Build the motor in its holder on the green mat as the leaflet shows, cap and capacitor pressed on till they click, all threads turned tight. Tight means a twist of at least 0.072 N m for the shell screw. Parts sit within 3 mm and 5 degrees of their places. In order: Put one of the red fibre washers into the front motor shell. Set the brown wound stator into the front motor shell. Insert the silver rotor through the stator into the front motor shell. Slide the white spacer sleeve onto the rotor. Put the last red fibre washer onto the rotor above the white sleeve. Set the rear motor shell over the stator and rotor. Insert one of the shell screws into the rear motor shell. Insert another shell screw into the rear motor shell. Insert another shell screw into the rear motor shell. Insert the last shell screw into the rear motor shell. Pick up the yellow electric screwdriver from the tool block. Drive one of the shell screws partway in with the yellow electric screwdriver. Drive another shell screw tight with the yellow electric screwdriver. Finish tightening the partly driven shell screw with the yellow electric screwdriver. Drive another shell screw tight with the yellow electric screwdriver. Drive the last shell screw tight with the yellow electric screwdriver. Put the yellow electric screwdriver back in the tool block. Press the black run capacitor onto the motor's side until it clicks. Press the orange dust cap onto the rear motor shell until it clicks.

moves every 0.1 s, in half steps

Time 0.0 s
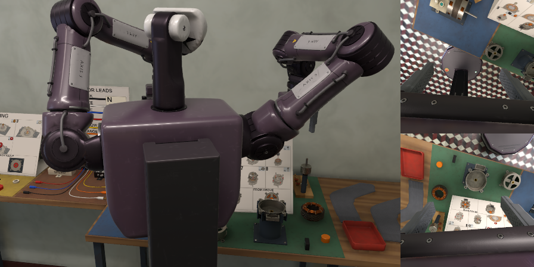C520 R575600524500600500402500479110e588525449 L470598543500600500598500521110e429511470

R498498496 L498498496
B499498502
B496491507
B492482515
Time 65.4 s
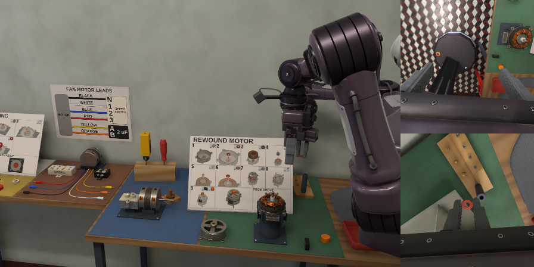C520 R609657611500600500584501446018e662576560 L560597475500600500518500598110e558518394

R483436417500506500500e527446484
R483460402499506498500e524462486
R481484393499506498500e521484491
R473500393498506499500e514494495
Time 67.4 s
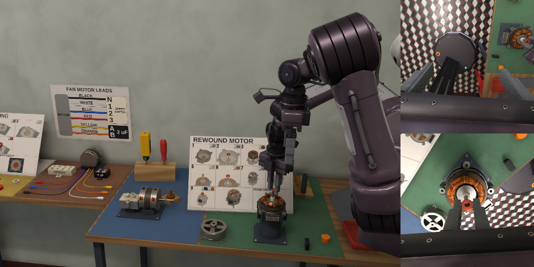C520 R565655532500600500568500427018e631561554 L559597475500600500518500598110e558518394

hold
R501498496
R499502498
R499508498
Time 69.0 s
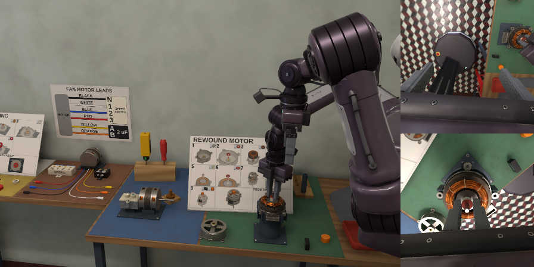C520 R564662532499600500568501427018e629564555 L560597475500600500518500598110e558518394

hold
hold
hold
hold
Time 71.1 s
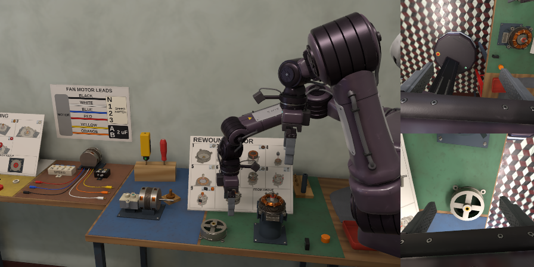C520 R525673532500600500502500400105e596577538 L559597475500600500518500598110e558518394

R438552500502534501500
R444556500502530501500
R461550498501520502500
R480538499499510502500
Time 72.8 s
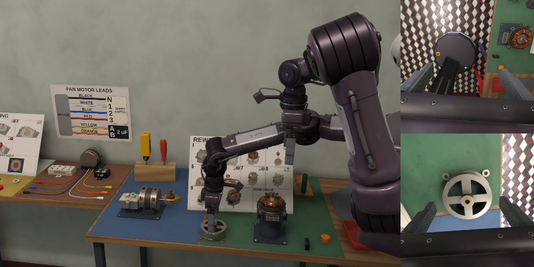C520 R514689533500600500481500402105e584593520 L559597475500600500518500598110e558518394

R505538497502502501500e490534475
R504536499e491534473
R504526499e494528478
R505516497500500500500e494520482
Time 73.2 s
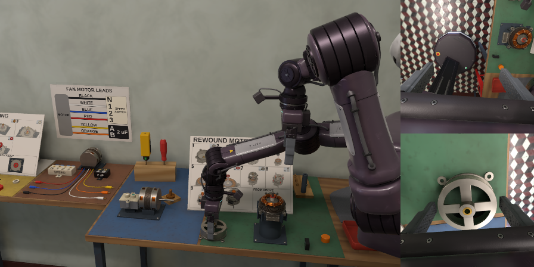C520 R513696533500600500481500402105e582599516 L559597475500600500518500598110e558518394

hold
R507500498
hold
R506498500500500500460
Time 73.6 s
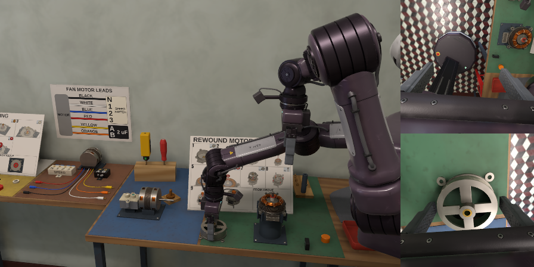C520 R513697533500600500481500402105e582600515 L559597475500600500518500598110e558518394

R506498500500500500460
R505498497500500500460
hold
R507496498500500500460
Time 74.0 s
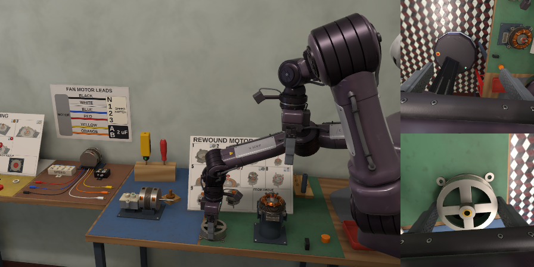C520 R513697532500600500481500402092e582600515 L559597475500600500518500598110e558518394

R506496500500500500490
R506498500500500500490
R505498497500500500490
hold
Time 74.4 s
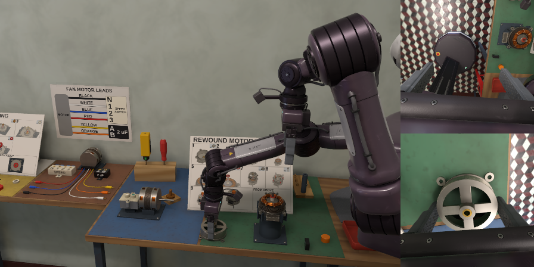C520 R513697533500600500481500402091e582600514 L559597475500600500518500598110e558518394

hold
hold
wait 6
R508498500
R510498501
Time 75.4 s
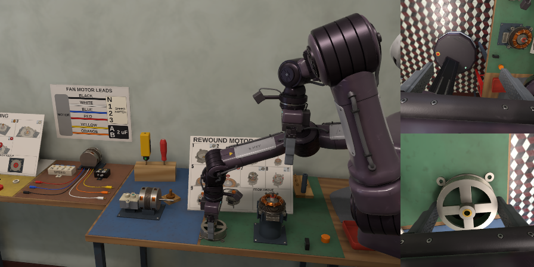C520 R513697533500600500481500402091e582600514 L559597475500600500518500598110e558518394

hold
R507498498
hold
R505494497
R507474498
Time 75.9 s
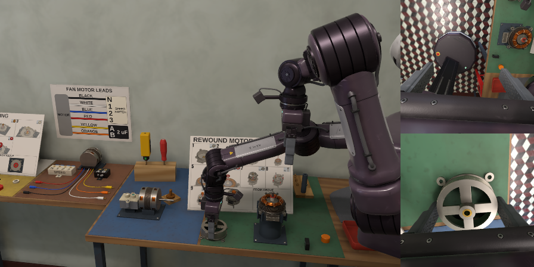C520 R514697533501600500481500402091e582600515 L559597475500600500518500598110e558518394

R505450497
R506428500
R509414498
R511402499
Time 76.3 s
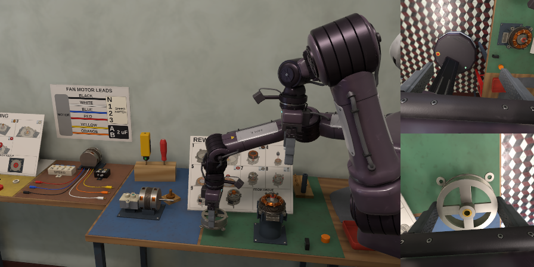C520 R514683533500600500481500402091e585589522 L559597475500600500518500598110e558518394

R513398497e513438522
R519398497500500500500e520432524
R530400498e527426524
R548410498500498500500e543424534
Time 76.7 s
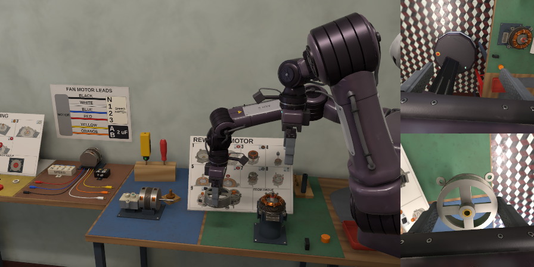C520 R517661533500600501481501402091e590573529 L559597475500600500518500598110e558518394

R569424498e557428542
R587448498498496499500e570438548
R599470500e578452550
R606482499499496498500e580470550
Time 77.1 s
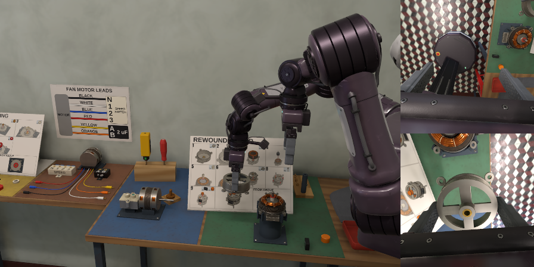C520 R535648532499600500483500401091e607559541 L559597475500600500518500598110e558518394

R604482497e581482546
R602484496500496500500e584488541
R600492498500496500500e582494534
R583520497499496498500
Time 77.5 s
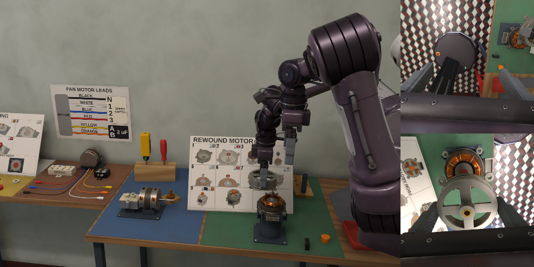C520 R557646532499600500486500401091e627555551 L560597475500600500518500598110e558518394

R559546497
R530552498
R509542498
R501522498
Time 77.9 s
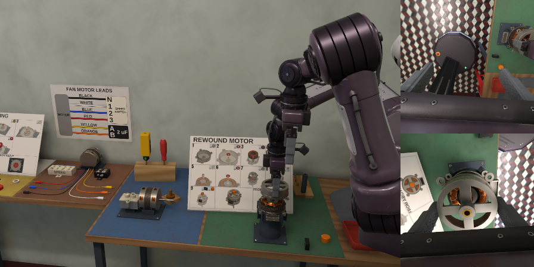C520 R565656532500600500487500401091e631561554 L560597475500600500518500598110e558518394

hold
R501498496
hold
hold
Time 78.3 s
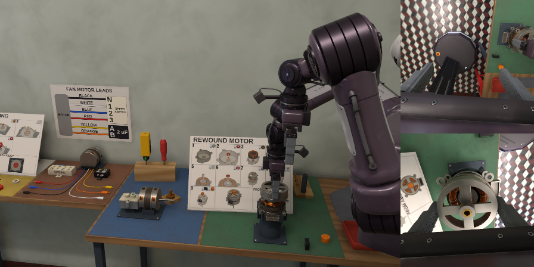C520 R565657532500600500487500401091e631561554 L560597475500600500518500598110e558518394

hold
R499498498
R495498497
hold
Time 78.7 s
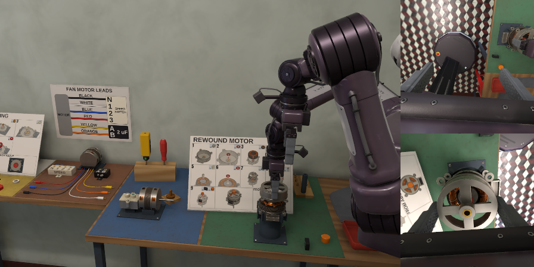C520 R565657532500600500487500401091e630561554 L560597475500600500518500598110e558518394

hold
hold
R501498498
R501504496
R501508496502502501500
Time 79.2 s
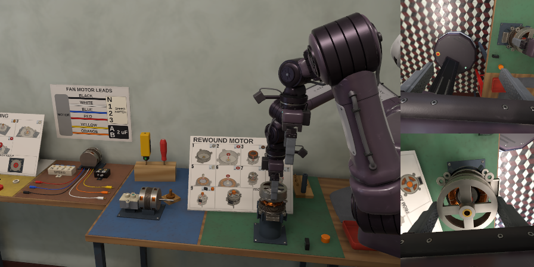C520 R564657532500600500487500401091e630561554 L560597475500600500518500598110e558518394

R501510496
R501508498
R501508498
R501508498
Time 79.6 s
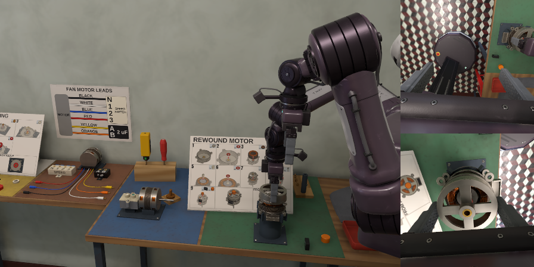C520 R564660532500600500487500401091e629563554 L560597475500600500518500598110e558518394

R501510496
R501510496
R502508499
R502508499
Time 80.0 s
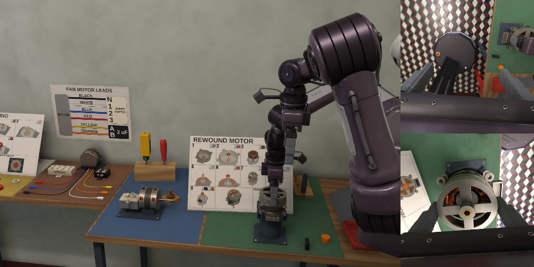C520 R564662532500600501487501401091e628564555 L560597475500600500518500598110e558518394

R501508496
R501508496
R502506499
R502502499500500500510
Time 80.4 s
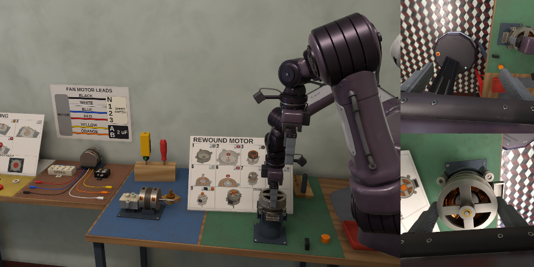C520 R564664532500600501487501401091e628565555 L559597475500600500518500598110e558518394

R503500497500500500509
hold
hold
R501498498
hold
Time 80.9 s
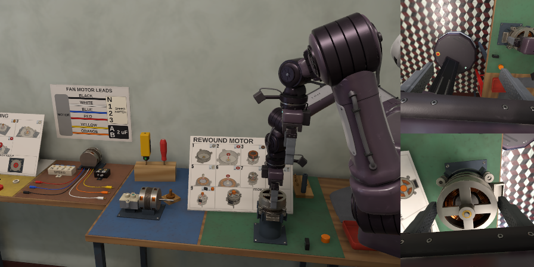C520 R564665532500600500487500401100e628565555 L560597475500600500518500598110e558518394

hold
hold
R501498498
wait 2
R501476498e503486497
R502452499e510474494
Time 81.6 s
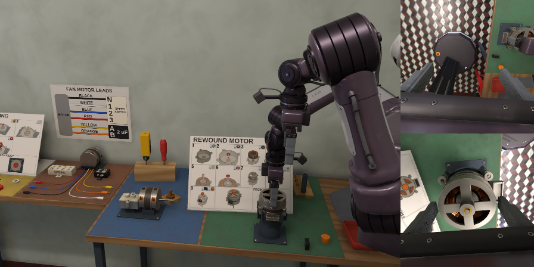C520 R564661532500600501487500401100e628564555 L559597475500600500518500598110e558518394

R512438509500504500500e525474498
R524442525500508500500e541478503
R542466551500516500500
R558492571500520500460
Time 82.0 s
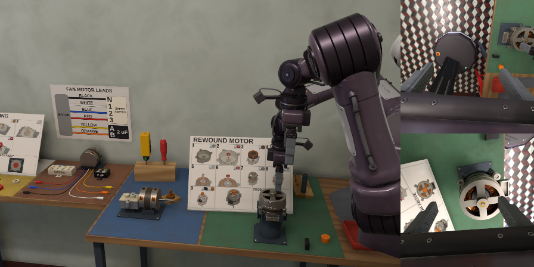C520 R571652540500600500478500403100e638560556 L560597475500600500518500598110e558518394

R564510579500520500460
R566516578500518500460
R564518577501516498500e562524508
R564518577501514498460e555518502
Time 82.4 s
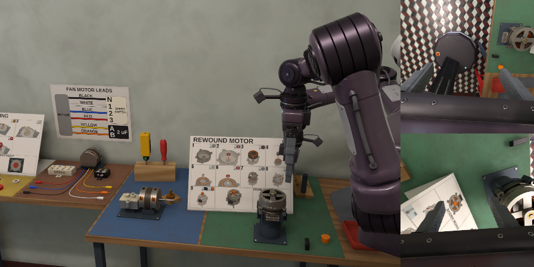C520 R586656559500600500465500406068e655566559 L560597475500600500518500598110e558518394

R562518577502510501460
R563518575502508501460
R565520575501508498460
R564520579501508498460
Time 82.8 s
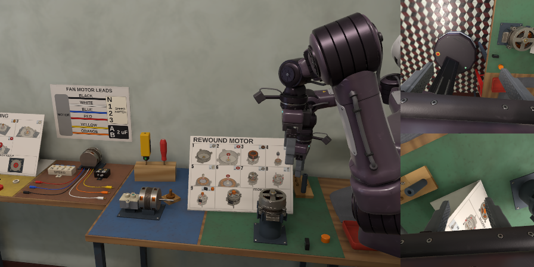C520 R600660576500600499459499409051e667572558 L560597475500600500518500598110e558518394

R561522581502514501460
R557522581504520499474
R552522584506528500500
R545524587506536500500
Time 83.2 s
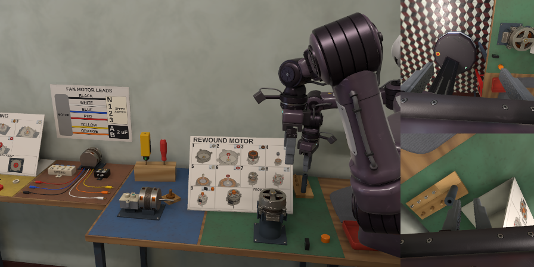C520 R612666595500600502443501418020e673577558 L560597475500600500518500598110e558518394

R538526589508546500500
R532526591510554503500e475518510
R525526592511562505500e470522511
R520528588511566505500
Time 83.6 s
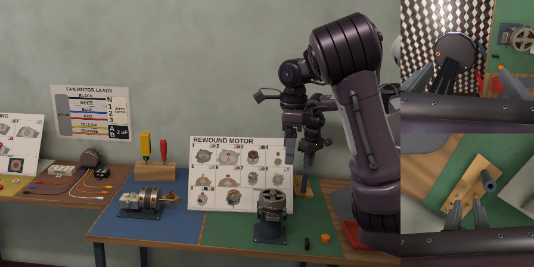C520 R619673616500600508414504449017e669580559 L560597475500600500518500598110e558518394

R514530587513568506500
R511534584512566507500
R510544573510560509500
R509550560510550509500
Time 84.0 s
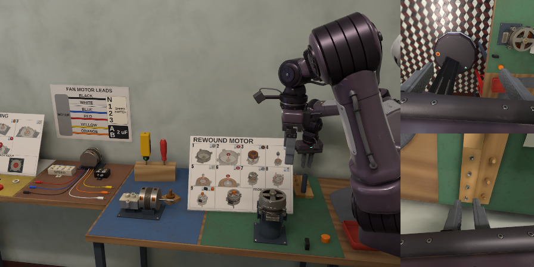C520 R622682634501599515400502495017e657585562 L560597475500600500518500598110e557518394

R504546538507532504500
R500536516503516503500
R496520501
R499504496
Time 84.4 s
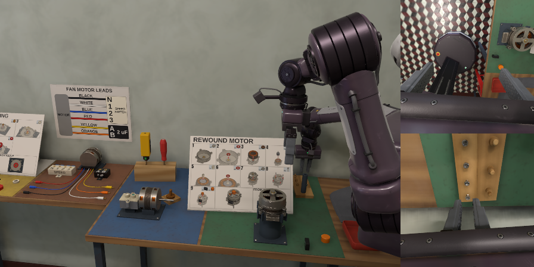C520 R623689638501599517400500506017e650592562 L560597475500600500518500598110e557518394

R499496496502500501500
hold
R499498496
hold
hold
